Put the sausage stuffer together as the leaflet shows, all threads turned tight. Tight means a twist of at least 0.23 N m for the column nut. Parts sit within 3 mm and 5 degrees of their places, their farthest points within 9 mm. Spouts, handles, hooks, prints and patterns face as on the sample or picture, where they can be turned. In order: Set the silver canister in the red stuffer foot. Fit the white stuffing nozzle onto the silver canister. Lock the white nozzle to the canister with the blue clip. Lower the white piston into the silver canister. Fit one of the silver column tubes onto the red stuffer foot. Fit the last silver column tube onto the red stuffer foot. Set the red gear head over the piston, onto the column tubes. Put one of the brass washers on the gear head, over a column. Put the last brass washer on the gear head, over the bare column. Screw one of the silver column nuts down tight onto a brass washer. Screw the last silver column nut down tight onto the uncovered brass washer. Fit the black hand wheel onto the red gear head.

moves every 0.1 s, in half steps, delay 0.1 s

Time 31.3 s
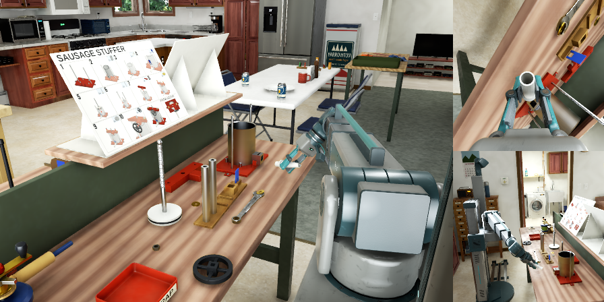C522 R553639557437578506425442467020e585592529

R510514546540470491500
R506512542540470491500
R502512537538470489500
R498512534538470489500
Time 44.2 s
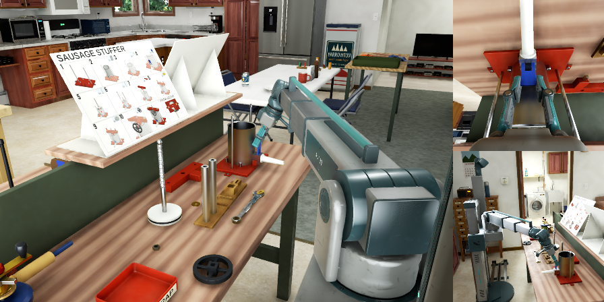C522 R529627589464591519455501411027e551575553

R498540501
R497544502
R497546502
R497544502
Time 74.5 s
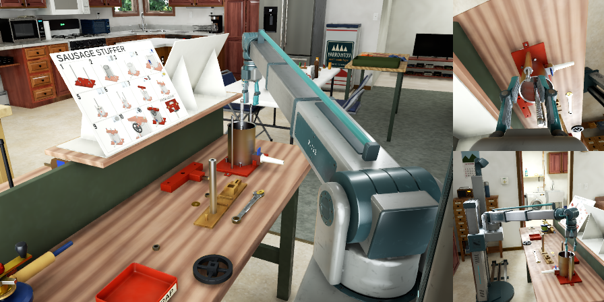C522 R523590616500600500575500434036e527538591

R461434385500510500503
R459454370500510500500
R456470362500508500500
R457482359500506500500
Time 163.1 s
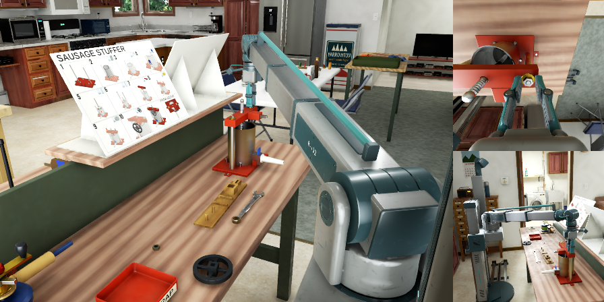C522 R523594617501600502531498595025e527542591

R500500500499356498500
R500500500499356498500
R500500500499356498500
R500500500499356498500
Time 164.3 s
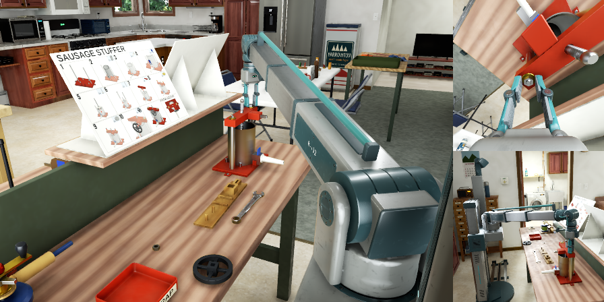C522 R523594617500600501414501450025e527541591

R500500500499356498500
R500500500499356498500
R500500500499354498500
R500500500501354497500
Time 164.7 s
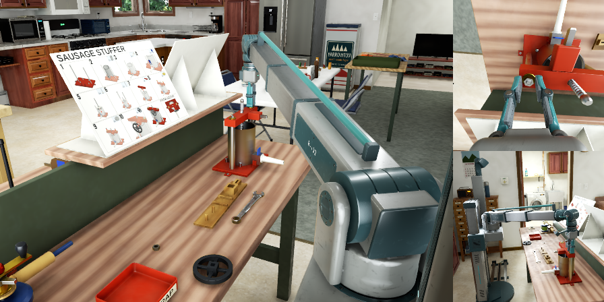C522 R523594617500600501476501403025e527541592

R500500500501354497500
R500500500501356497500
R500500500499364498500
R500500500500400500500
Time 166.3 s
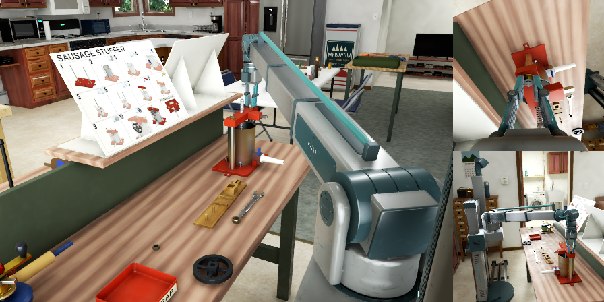C522 R523594617500600501572501430016e527541591

R500500500501638502500
R498500501499642503500
R498500501502644503500
R498500501502644503500
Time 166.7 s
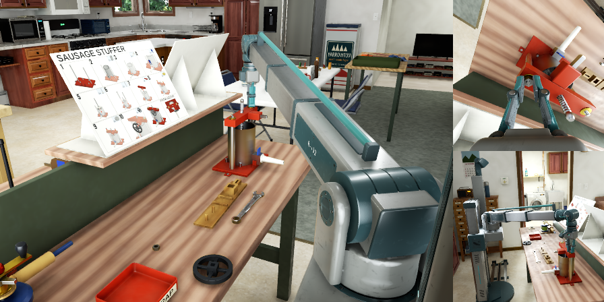C522 R523594617501600501505501400016e527542592

R498500501502646503500
R498500501502646503500
R499500503502646503500
R499500503502644503500
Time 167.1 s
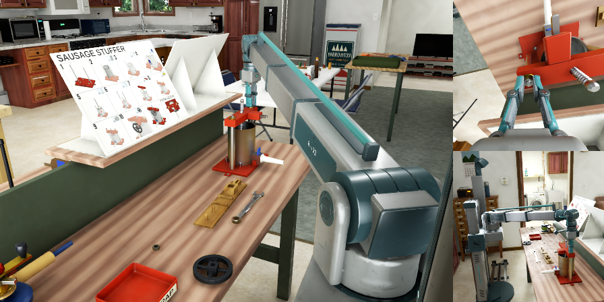C522 R523594616501600501431501427016e527542591

R499500503502644503500
R499500503502644503500
R499500503502644503500
R499500503502644503500
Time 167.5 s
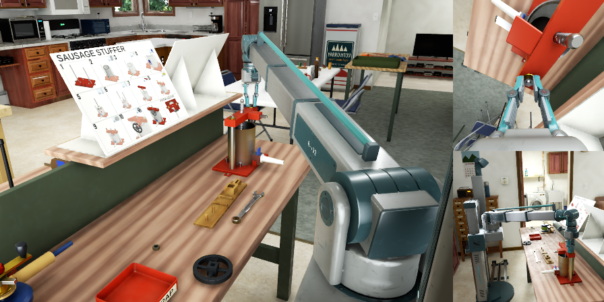C522 R523594616501600501400501499016e527542591

R499500503502646503500
R501500502502646503500
R501500502502646503500
R501500502502644503500
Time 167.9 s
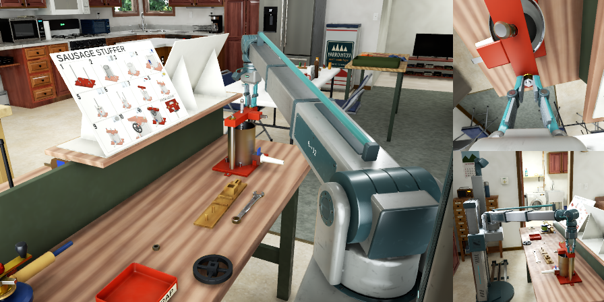C522 R523595616501600501430500572016e526542591

R501500502502644503500
R501500502502646503500
R500500500500492500500
hold
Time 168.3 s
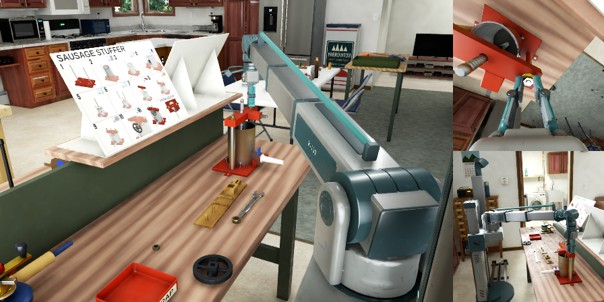C522 R524594617500600502501498600019e527542591

R497500499499420498500
hold
R500500500
R500500500500496500510
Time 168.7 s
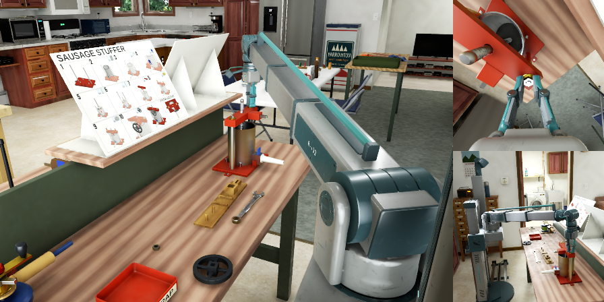C522 R523594616500600501469499595016e527542591

hold
hold
hold
hold
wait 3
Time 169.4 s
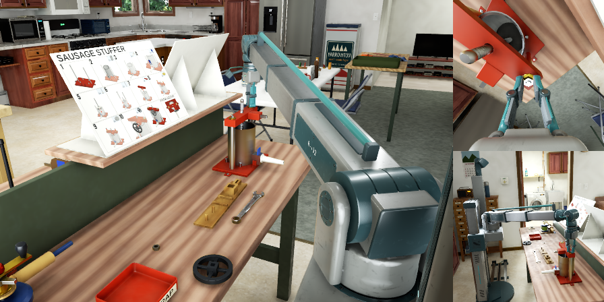C522 R523594616500600501469499595023e527542591

hold
hold
R500484500
R498466497
R491438482500494500500
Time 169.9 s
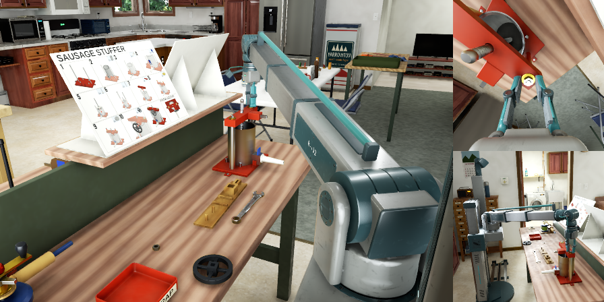C522 R523594616500600501468499595027e527541591

R481418460500486500500
R469414430500476500500
R458426406500466500500
R449450388500460500500
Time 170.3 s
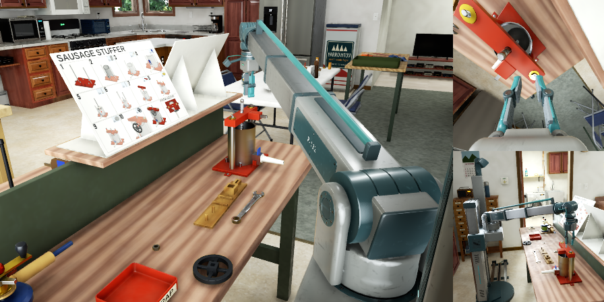C522 R520581610500600501461499592027e525531587

R444476377499454498503
R441496372499454498500
R442510370499452498500
R442520370498452501500
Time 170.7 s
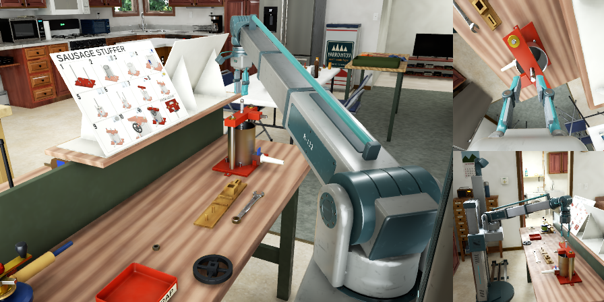C522 R511577590501600502439499579030e517526568

R442528370498452501500
R442532370498452501500
R442534373499452498500
R442534373499452498500
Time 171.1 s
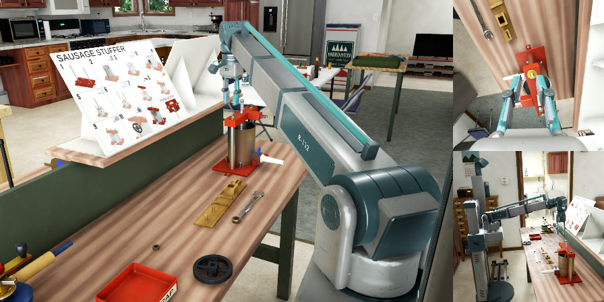C522 R501581569500600501420499560030e509530548

R442536373499452498500
R444536372498452501500
R444536372498452501500
R445536374498452501500
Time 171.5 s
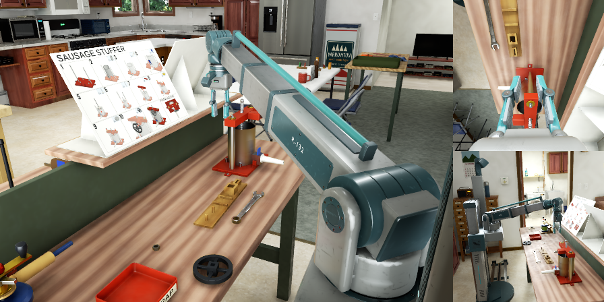C522 R492587549501600501407500536030e501536528

R445538374500452500500
R445538374500452500500
R442538373500452500500
R443540375498454501500
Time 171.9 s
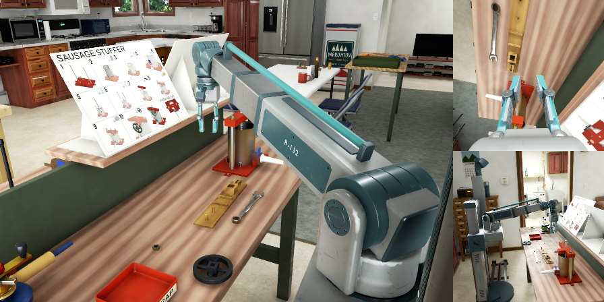C522 R483593528500600501401500510030e495541508

R445542374498454501503
R446546376497456499503
R447550377497456499503
R447554377500456500503
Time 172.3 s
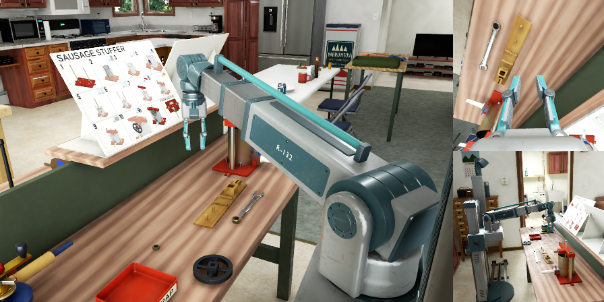C522 R474600508500600501401500484032e488548489

R448558379498456501500
R449560381498458501500
R450564382498460501500
R451568384500462500500
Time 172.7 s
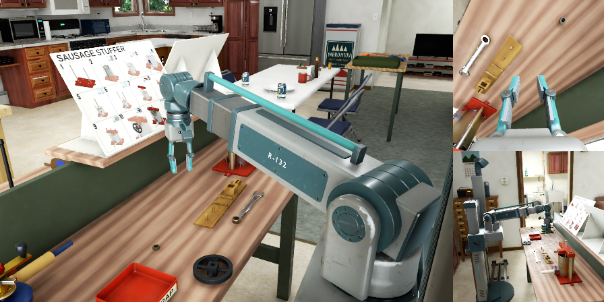C522 R465610488500600500408501461033e482556471

R454572385500462500500
R453574387498462501500
R454576389498464501500
R457578397498466501500
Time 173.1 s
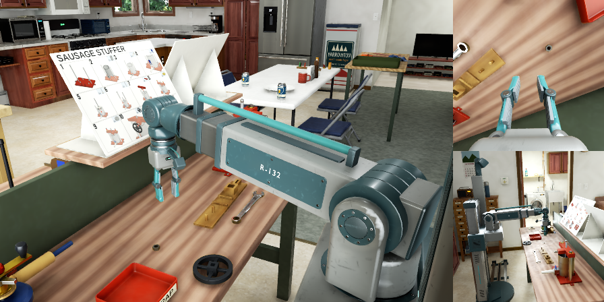C522 R457621470500600501418501442033e476565455

R462580408498470501500
R476574437498480501500
R485560467
R495538489
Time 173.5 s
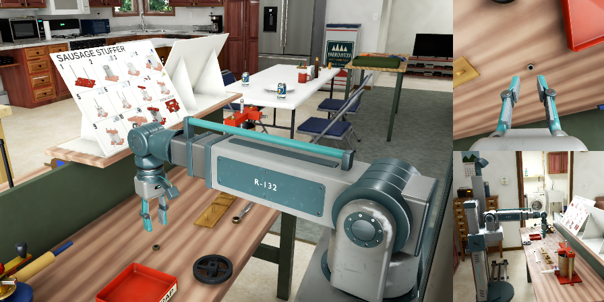C522 R452634456500600500428500430033e472576442

R499518498500498500500
R500506500
hold
hold
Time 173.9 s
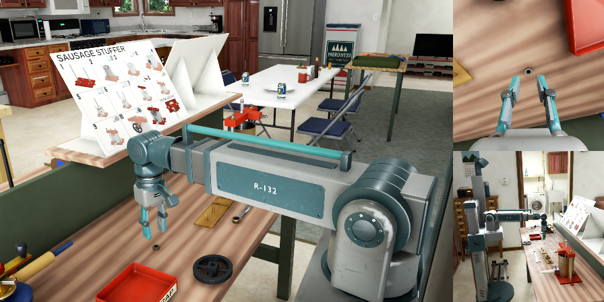C522 R451637455500600500429500429033e472580441

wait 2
R500514500500504500500
R500530500500508500500
R500548500
R500554500500506500500
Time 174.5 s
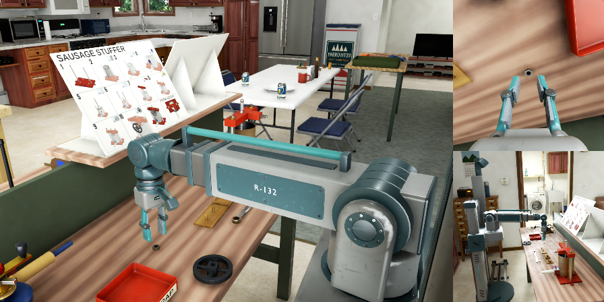C522 R451640455500600500428500431033e472581441

R500550500
R500538500
R500524500
hold
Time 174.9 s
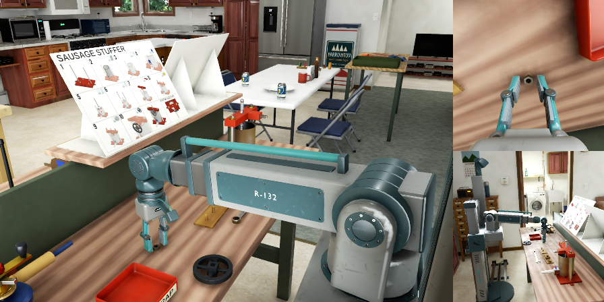C522 R451648455500600500426500432033e471588441

hold
hold
R500500500500500500476
hold
hold
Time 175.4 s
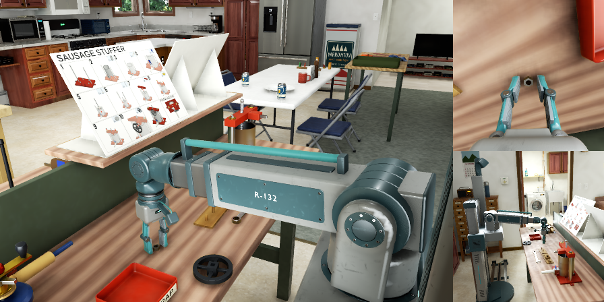C522 R451649455500600500426500432033e471589441

hold
hold
hold
hold
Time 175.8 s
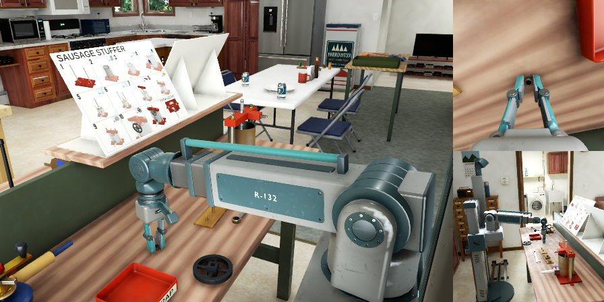C522 R451649455500600500426500432016e471589441

hold
R500484500
R502464503
R510436520500490500500
R520416542500480500500
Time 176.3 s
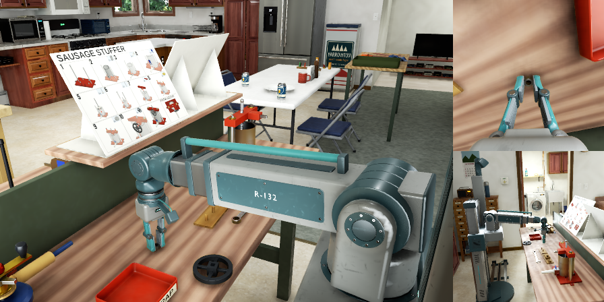C522 R451647455500600500426500432016e471587441

R533406569500468500500
R540406588500460500500
R546412601500458500500
R549418609500458500500
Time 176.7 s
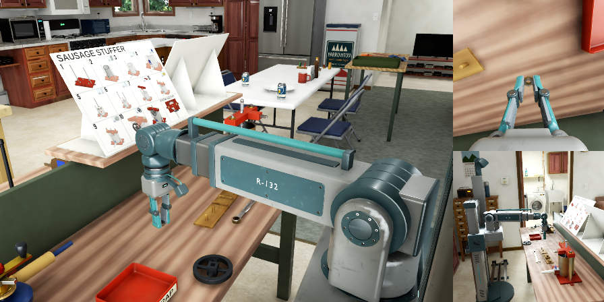C522 R455633464500600500437500423016e475576448

R551424612500460500500
R553428616502462499500
R552430617502464499500
R553432618502464499500
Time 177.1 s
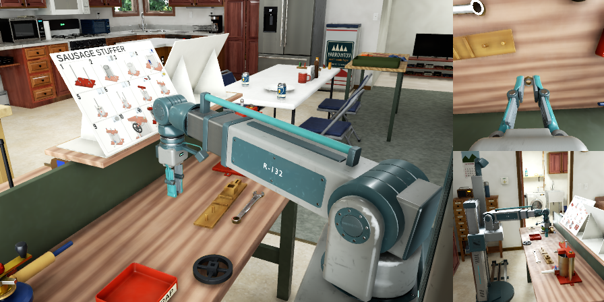C522 R463620482499600500456499410016e481565464

R553434618500466500500
R554436620500466500500
R553436618502466499500
R553436618502466499500
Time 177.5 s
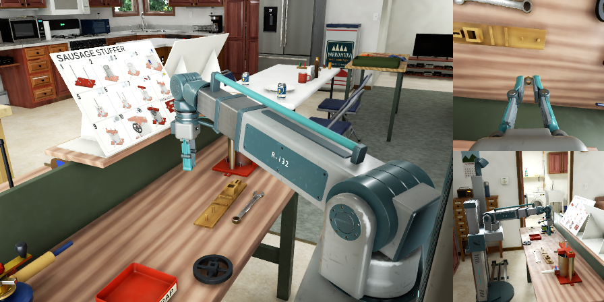C522 R472609501499600500474499403016e487556481

R553436618502466499500
R554438620500466500500
R553440623500466500500
R553442623502464499500
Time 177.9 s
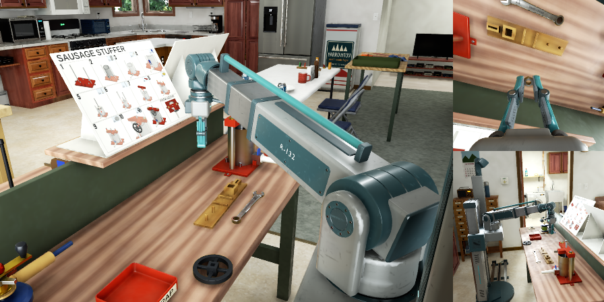C522 R481598520499600500493500400016e493547499

R551446624502462499500
R553450626502462499500
R554456627502460499500
R553464630500458500500
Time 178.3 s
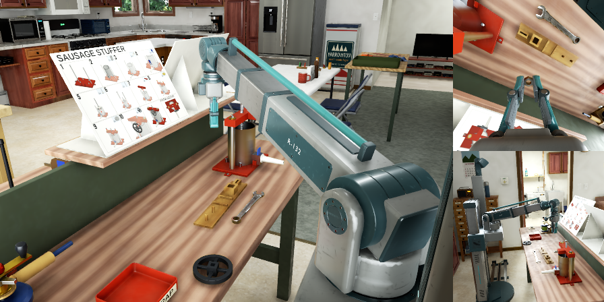C522 R489589540499600500514500401016e499539518

R551474631500456500500
R550486632500454500500
R548502629502454499500
R543514618502458499500
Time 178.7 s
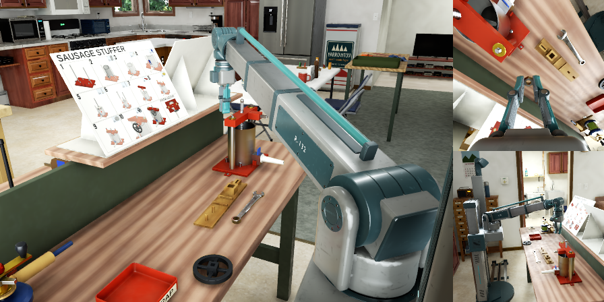C522 R498584561499600499537500407016e506534538

R531530585502470499500
R518536546
R506532517
hold
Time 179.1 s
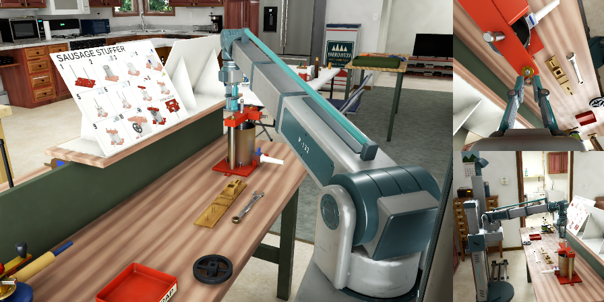C522 R504588577500600500554500416016e510536553

hold
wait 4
R500502500
R502504499
R502508499
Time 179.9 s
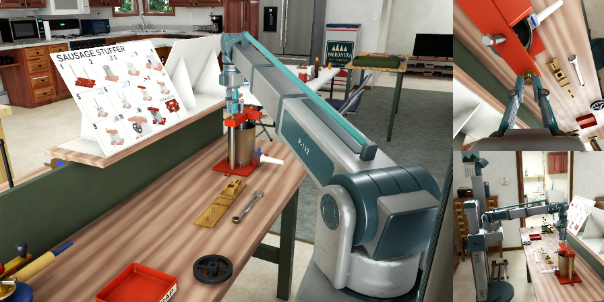C522 R504590577500600500555500416016e510538553

R500512500
R500514500
R500514500
R500514500
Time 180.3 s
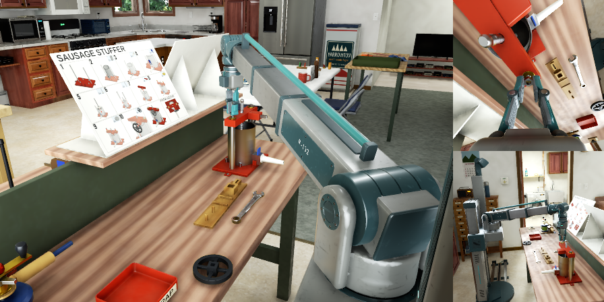C522 R504592577500600500555500416016e510540553

R500514500500498500500
R500512500
R500500500500500500500
hold
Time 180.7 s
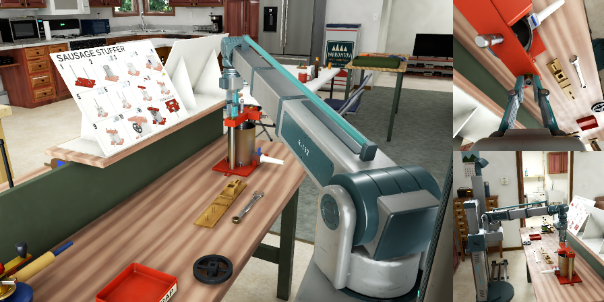C522 R504593577500600500555501417016e510541553

hold
hold
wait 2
R500500500500544500500
R500500500500588500500
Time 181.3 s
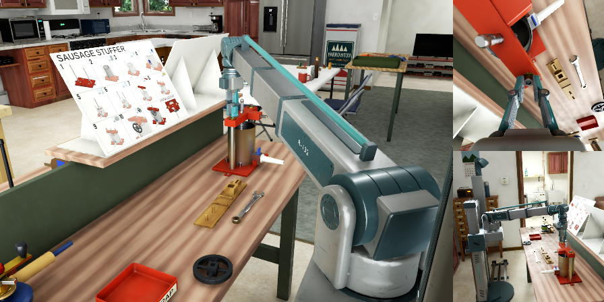C522 R504593577500600500555500416016e510541553

R500500500500624500500
R500500500500638500500
R500500500498642501500
R500500500498642501500
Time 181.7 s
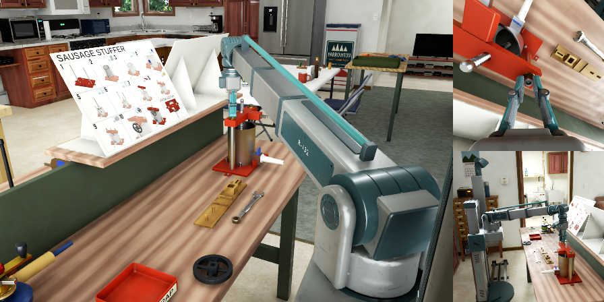C522 R504593577500600501503501400016e510541553

R500500500498642501500
R500500500498642501500
R500500500498644501500
R500500500498644501500
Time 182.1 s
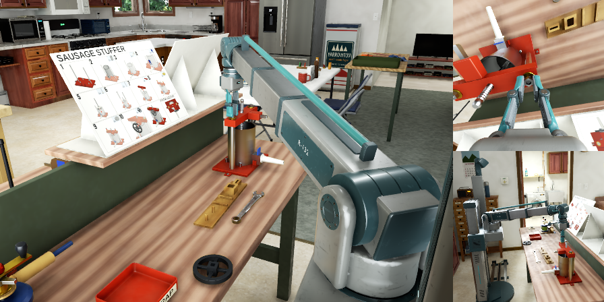C522 R504593577500600500431500428016e510541553

R500500500498644501500
R500500500498642501500
R500500500498642501500
R500500500500642500500
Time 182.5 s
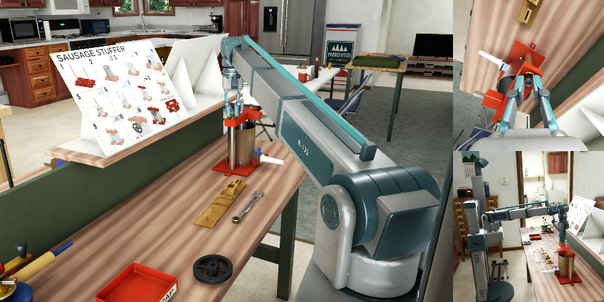C522 R504593577500600500400500499016e510541554

R500500500500644500500
R500500500500644500500
R500500500500644500500
R500500500500642500500
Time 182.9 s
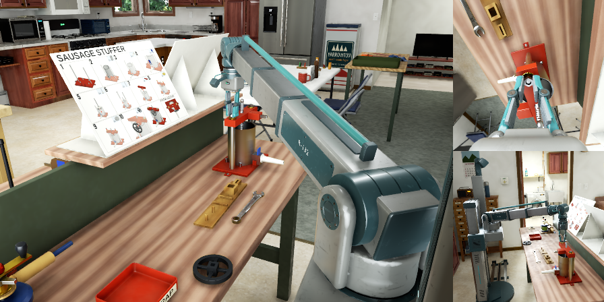C522 R504593577500600500430500571016e510541554

R500500500500642500500
R500500500500642500500
R500500500500644500500
R500500500500644500500
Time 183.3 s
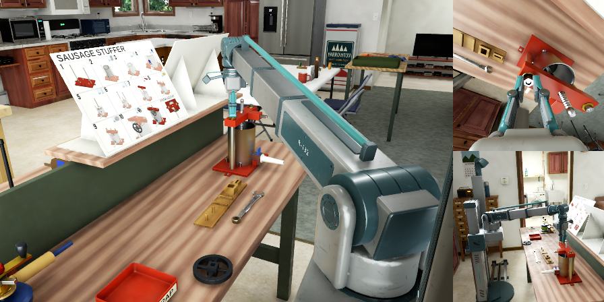C522 R504593577500600500501500600016e510541554

R500500500500644500500
R500500500500636500500
R500500500500600500500
hold
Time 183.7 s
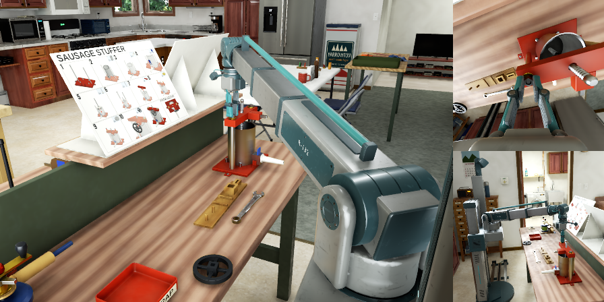C522 R504593577500600500572500569016e510541553

hold
hold
hold
hold
